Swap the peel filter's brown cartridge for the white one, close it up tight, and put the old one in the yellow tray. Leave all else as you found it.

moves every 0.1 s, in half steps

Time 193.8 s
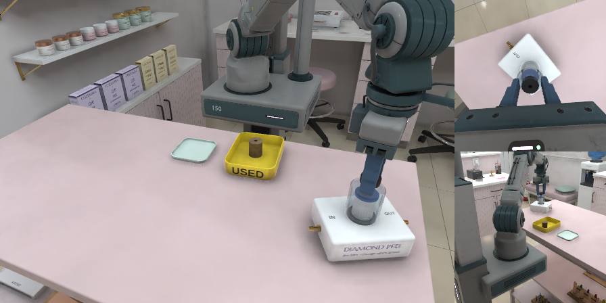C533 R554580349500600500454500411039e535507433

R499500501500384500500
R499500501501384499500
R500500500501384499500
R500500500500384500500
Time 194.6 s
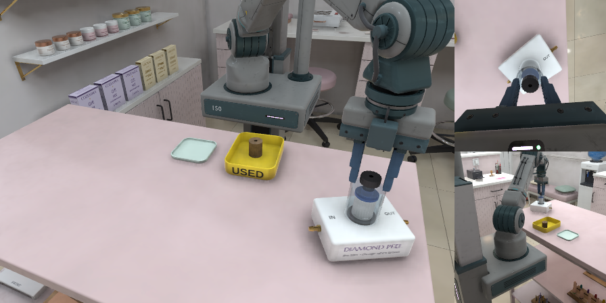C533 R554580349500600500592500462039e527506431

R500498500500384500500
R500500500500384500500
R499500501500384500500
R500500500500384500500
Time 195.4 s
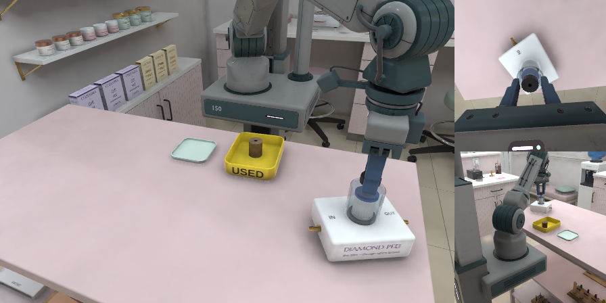C533 R554580349500600500531500595039e518509428

R500500500500384500500e474512491
R499500501500384500500
R499500501499384499500
R500500500499384499500
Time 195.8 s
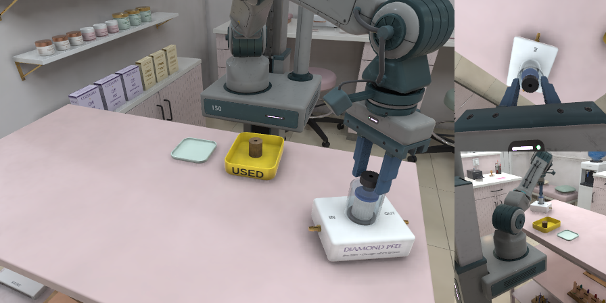C533 R554580349500600500451500587039e514511426

R500498500500384500500
R500500500500384500500
R500500500500384500500
R499498501499388499500
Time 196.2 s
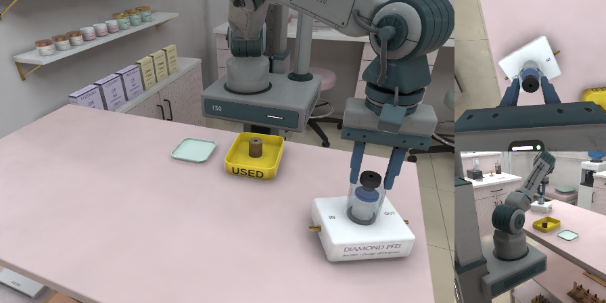C533 R554580349500600500403500523039e510514425

R500498500499422499500
R500500500500464500500
hold
hold
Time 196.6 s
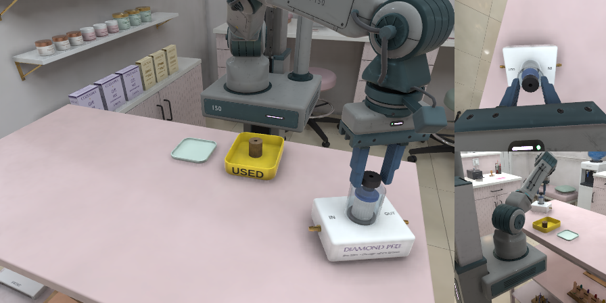C533 R554580349500600500401500487039e509515424

R499500499500502500461
R499500499500508500500
R500500500500546500500
R500500500500588500500
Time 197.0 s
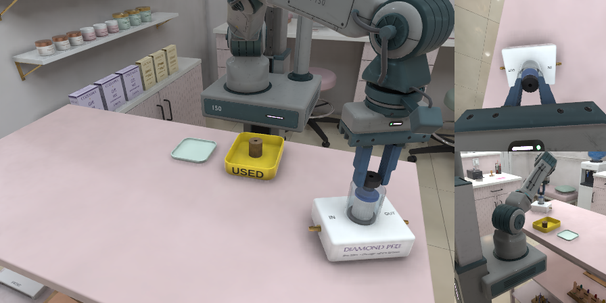C533 R554580349500600500400500499028e510514425

R500500500500612500500
R500500500500616500500e512490505
R500500500500616500500
R500500500500616500500
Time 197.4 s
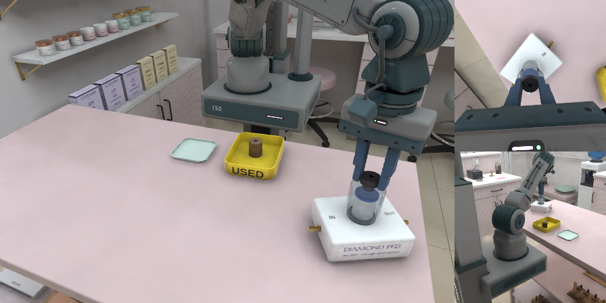C533 R554580349500600500430500572028e512512426

R500500500501616501500
R500500500501616501500
R500502500500616500500
R500502500500616500500
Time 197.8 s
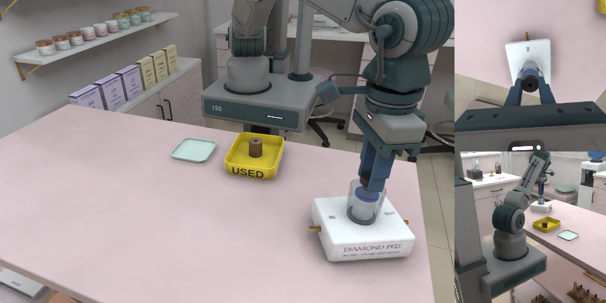C533 R554580349500600500505500600028e517509428

R500502500501618499500
R500502500500618500500
R500502500500616500500
R500502500501616499500
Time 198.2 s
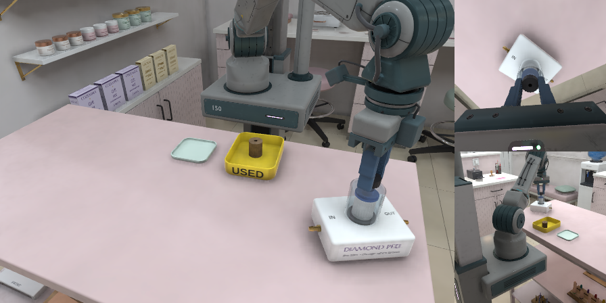C533 R554580349500600500577500563028e521507429

R500502500503616500500
R500502500503616500500
R500502500500616500500
R500502500500616500500
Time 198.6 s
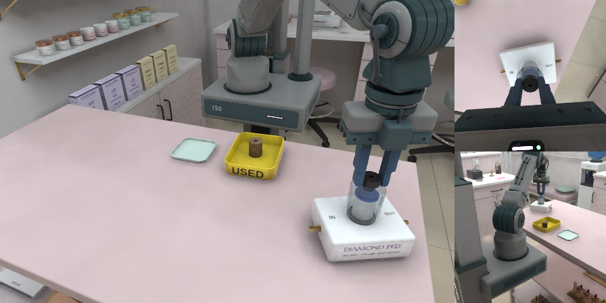C533 R554580349500600500599500486028e526507430

R500502500500616500500
R500502500500616500500e515498505
R500502500500616500500
R500502500500616500500
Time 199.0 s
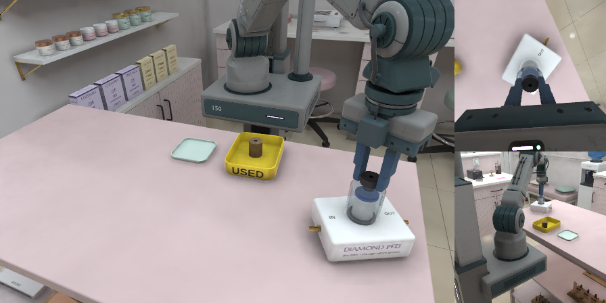C533 R554580349500600500557500418028e529506432

R500502500500616500500
R500502500500616500500
R500504500501616501500
R500504500500616500500
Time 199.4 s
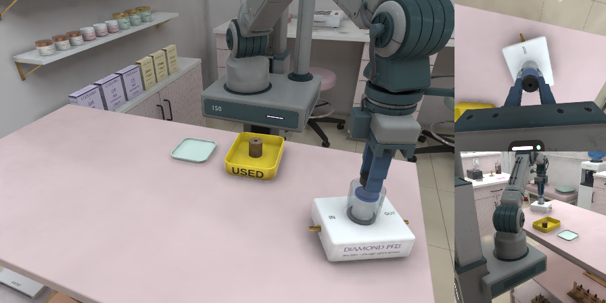C533 R554580349500600500478500402028e534506433

R500504500500616500500
R500504500500608500500
R500504500500570500500
R500504500500528500500
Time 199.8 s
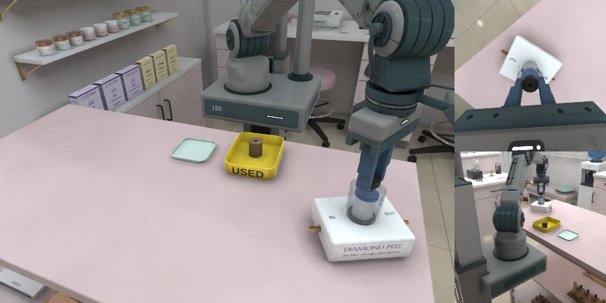C533 R554580349500600500420500440028e538507434

hold
R500504500500500500500
hold
R500500500
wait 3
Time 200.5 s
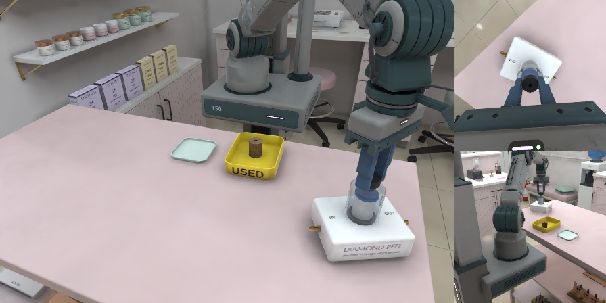C533 R554580349500600500419500442028e538507434

R500500500500500500515
R500500500500500500511
R500500500500496500500
R500500500501462499500
